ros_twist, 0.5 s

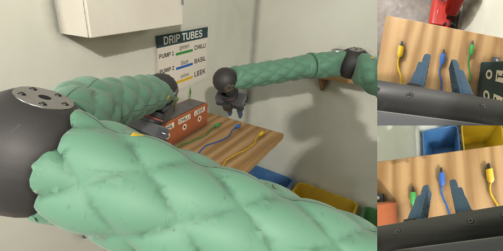R 793 -338 79, 9 -56 -82, -99 -16 -1, 34. L 754 218 125, 0 52 -85, 100 -1 0, 34. Base. Camera 236 611 541, 58 -69 -43, -76 -65 0

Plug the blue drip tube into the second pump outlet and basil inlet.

right_twist: {linear: {x: 0.000, y: 0.002, z: -0.026}, angular: {x: 0.11, y: 0.03, z: -0.18}}
right_gripper: {position: 0.034}
left_twist: {linear: {x: 0.030, y: -0.015, z: -0.107}, angular: {x: -0.02, y: -0.01, z: 0.08}}
left_gripper: {position: 0.034}
cmd_vel: {linear: {x: 0.000, y: 0.000}, angular: {z: 0.000}}
